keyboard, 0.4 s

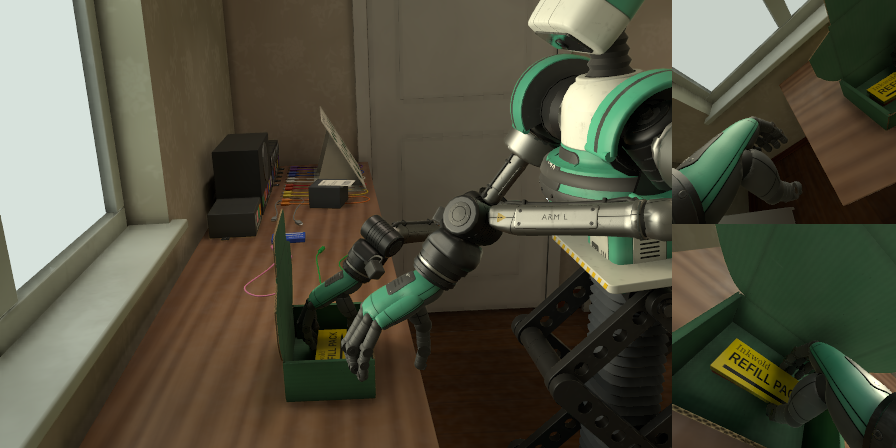R -38 573 1115, 1 100 -1, -100 1 1, 53, tips 16 11 124, 21 79 125, 4 79 125, -12 78 122, -27 74 109. L 52 439 788, 0 100 1, 100 0 2, 62, tips 15 -8 124, 22 -85 126, 4 -85 126, -12 -86 121, -27 -87 109. Base. Camera 1371, -1 30 96, 100 5 0

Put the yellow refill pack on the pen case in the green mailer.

R> d8 r72 w35 z16 thumb 0 -10 0 index 0 11 0 middle 0 11 0 ring 0 12 0 little 0 17 -1 L> s1
